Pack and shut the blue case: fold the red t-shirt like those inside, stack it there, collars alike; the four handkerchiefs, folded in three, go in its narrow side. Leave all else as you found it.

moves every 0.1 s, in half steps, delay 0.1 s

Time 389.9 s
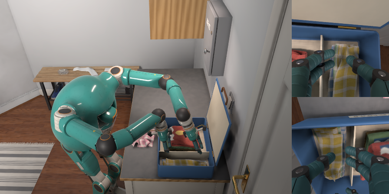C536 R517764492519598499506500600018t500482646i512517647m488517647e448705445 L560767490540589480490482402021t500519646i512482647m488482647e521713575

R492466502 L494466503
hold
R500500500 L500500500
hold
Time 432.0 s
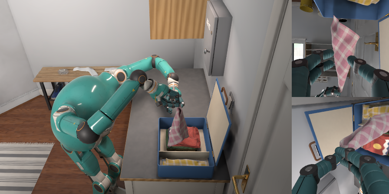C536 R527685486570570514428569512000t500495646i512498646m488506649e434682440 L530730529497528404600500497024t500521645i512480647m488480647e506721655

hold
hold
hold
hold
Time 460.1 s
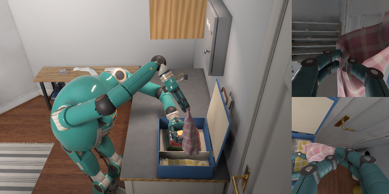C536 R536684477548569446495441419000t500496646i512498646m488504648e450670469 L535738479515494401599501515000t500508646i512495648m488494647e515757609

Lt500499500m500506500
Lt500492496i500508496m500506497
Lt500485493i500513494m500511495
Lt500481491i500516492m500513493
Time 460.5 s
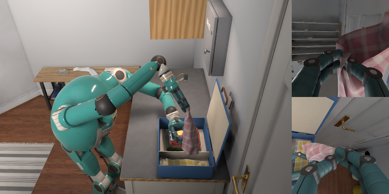C536 R536684477548569446495441419000t500496646i512498646m488504648e450670469 L535738479515494401599501515000t500508646i512497648m488496648e515757609

hold
Lt500483491
hold
hold
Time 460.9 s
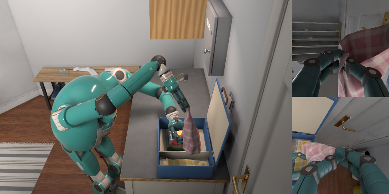C536 R536684477548569446495441419000t500496646i512498646m488504648e450670469 L535738479515494401599501515000t500506646i512497648m488496647e515757609

hold
hold
hold
hold
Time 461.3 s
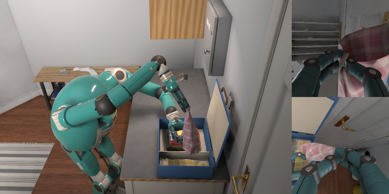C536 R536684477548569446495441419000t500496646i512498646m488504648e450670469 L535738479515494401599501515000t500506646i512497648m488496647e515757609

hold
hold
hold
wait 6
R495502497504500500500 L499492518510504499500
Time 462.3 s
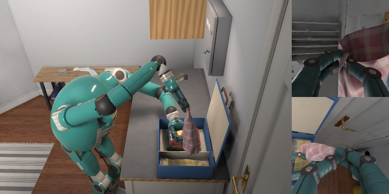C536 R536684477548569446495441419000t500496646i512498646m488504648e450670469 L535738479515494401599501515000t500506646i512497648m488496647e515757609

R492506493506500501500 L499486534520506497500
R490506492506498501500 L501482544523506497500
R490508494506498501500 L499486543524506497500
R490506492507498499500 L500484541524508497500e522374547
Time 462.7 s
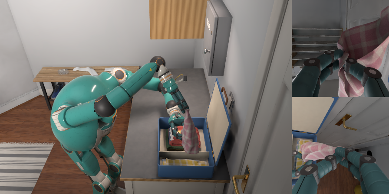C536 R534685476548572449496444417000t500496646i512498646m488504648e449670467 L535735485512504401599498511000t500506646i512497648m488496647e519745617

R490506492509498500500 L498484540524508497500e513362542
R490506492508498502500 L500486541523508499500i500514493e501366535
R490504494506498501500 L502482542523508497500e492396530
R491510495506500501500 L508482534522506489500
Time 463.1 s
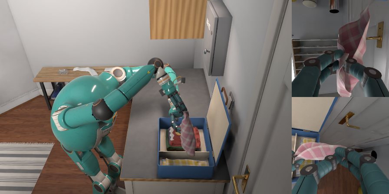C536 R532687475548574454497449414000t500496646i512498646m488504648e447671463 L534732494506521402600494505000t500506646i512498648m488496647e522718626

R490512497508500502500 L512482523522506480500
R489512499510500503500 L519480515524504474500
R489512499510500503500 L520480513524504474500
R489512499508500502500 L519480515524506474500
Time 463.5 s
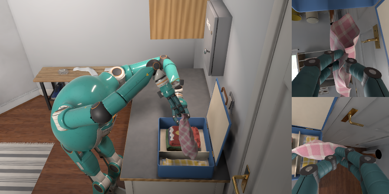C536 R530689474547578458498454411000t500496645i512498646m488504648e446673459 L537729500507536407598481500000t500506646i512498647m488496647e521708629

R489512499507500504500 L520480518524506474500
R491512500509500505500 L521480516524506474500
R491512500510500503500e492500489 L521480516525506475500
R489514499510500503500 L521482516525508475500
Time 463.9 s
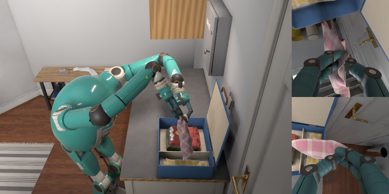C536 R528692474545581463499459409000t500496645i512498646m488504648e445674457 L542725503511550414592463491000t500505645i512498647m488496647e520703627

R490512497508500502500 L519480515525508475500
R490514497508500502500 L520482513524510477500
R491510500508500502500 L520482513523510479500
R494506499505500503500 L513488510517506486500
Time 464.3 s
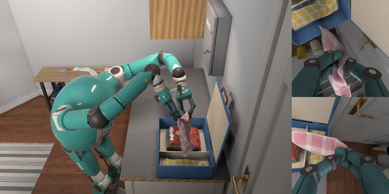C536 R526695474544584468499465406000t500496645i512498646m488504648e444675454 L546721507516562423583450477000t500505645i512498647m488496647e520698624

hold
hold
hold
L500500500
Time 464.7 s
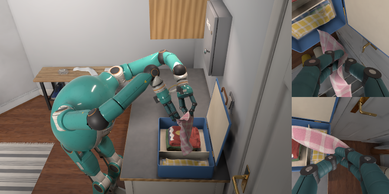C536 R525695474543585470500467406000t500496645i512498646m488504648e443676453 L548720508518567428580447471000t500505645i512499647m488496647e520696622

hold
hold
hold
hold
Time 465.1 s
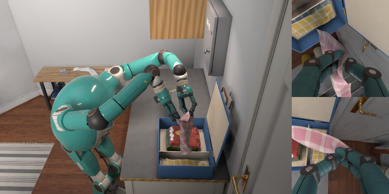C536 R525695474543585470500467406000t500496645i512498646m488504648e443676453 L548720508518567428580447471000t500505645i512499647m488496647e520696622

hold
hold
hold
hold
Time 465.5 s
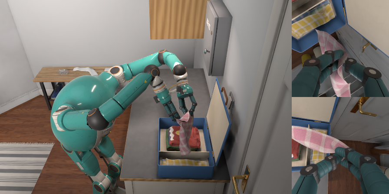C536 R525695474543585470500467406000t500496645i512498646m488504648e443676453 L548720508518567428580447471000t500505645i512499647m488496647e520696622

hold
hold
hold
hold
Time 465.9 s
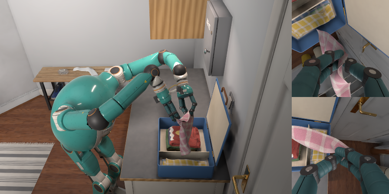C536 R525695474543585470500467406000t500496645i512498646m488504648e443676453 L548720508518567428580447471000t500505645i512499647m488496647e520696622

hold
hold
hold
hold
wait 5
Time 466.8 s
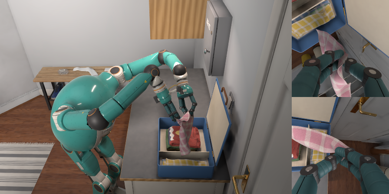C536 R525695474543585470500467406000t500496645i512498646m488504648e443676453 L548720508518567428580447471000t500505645i512499647m488496647e520696622

hold
hold
hold
hold
hold
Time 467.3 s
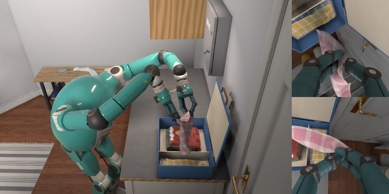C536 R525695474543585470500467406000t500496645i512498646m488504648e443676453 L548720508518567428580447471000t500505645i512499647m488496647e520696622

hold
hold
hold
hold
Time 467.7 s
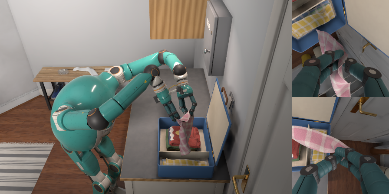C536 R525695474543585470500467406000t500496645i512498646m488504648e443676453 L548720508518567428580447471000t500505645i512499647m488496647e520696622

hold
hold
hold
hold
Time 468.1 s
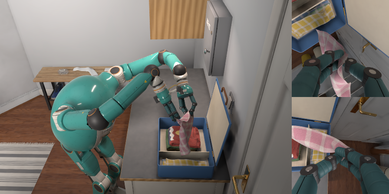C536 R525695474543585470500467406000t500496645i512498646m488504648e443676453 L548720508518567428580447471000t500505645i512499647m488496647e520696622

hold
hold
hold
hold
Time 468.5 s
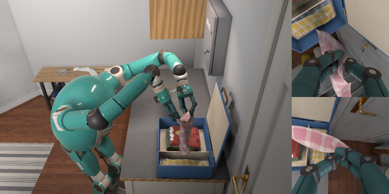C536 R525695474543585470500467406000t500496645i512498646m488504648e443676453 L548720508518567428580447471000t500505645i512499647m488496647e520696622

hold
hold
hold
hold
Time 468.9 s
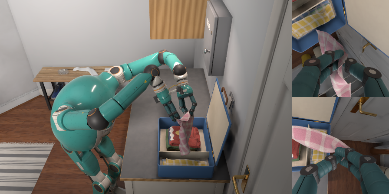C536 R525695474543585470500467406000t500496645i512498646m488504648e443676453 L548720508518567428580447471000t500505645i512499647m488496647e520696622

hold
hold
hold
hold
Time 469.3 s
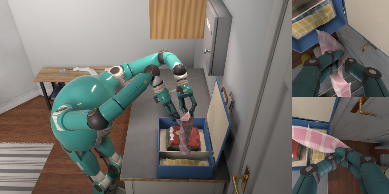C536 R525695474543585470500467406000t500496645i512498646m488504648e443676453 L548720508518567428580447471000t500505645i512499647m488496647e520696622

hold
hold
R495506504505502503500 L511494492509506489500
R492510507509502505500 L519486486516512479500
R490512506510502503500 L523482483520514477500
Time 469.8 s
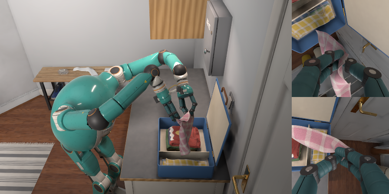C536 R525696474542586471500468405000t500496645i512498646m488504648e443676453 L549719508519568429578445469000t500505645i512499647m488496647e521696621

R491512504510504503500 L523484483520516477500
R490510506510504506500 L523484483520516477500
R491510509510502506500 L523484483522514478500
R492512507510502506500 L523484483522514478500
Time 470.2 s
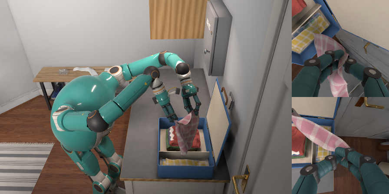C536 R522698475539589477498475403000t500496645i512498646m488504648e443677452 L554716504524574437563439452000t500505645i512499647m488496647e522693612

R490512506510504506500 L523484483521516479500
R490512506509504505500 L523484483521518479500
R490510506509504505500 L523484483521518479500
R490510506510502506500 L523484483522516480500
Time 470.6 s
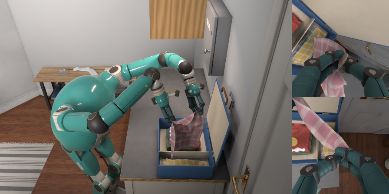C536 R520701477535592482497482402000t500496645i512498646m488504648e443679451 L559713501528579446546439436000t500505645i512499647m488496647e521689601

R492510507510502506500 L521486482522516480500
R493510508509504505500 L515488476521518482500
R492508510510506503500 L509492471521518482500
R491506511511506504500 L504494468520518484500
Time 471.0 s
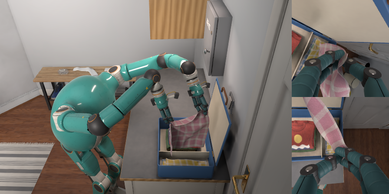C536 R518703478531594488495489401000t500496645i512498646m488504648e444680450 L564710497533583455529446421000t500505645i512500647m488495647e520685590

R491506511510506506500 L501494469520518484500
R493506512509504505500 L501494469520518484500
R494506510509504505500 L502494467520518484500
R492506510509506505500 L504494468519518486500
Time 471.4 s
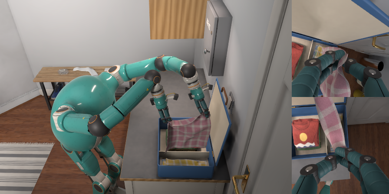C536 R516705481527596494491496400000t500496645i512498646m488504648e444682449 L564709490538585463511456411000t500505645i512500647m488495647e516683578

R492506510510506506500 L504494468521518487500
R493506512510506506500 L502494467521518487500
R494506510509504505500 L502494467521518487500
R494502506 L502496480514512492500
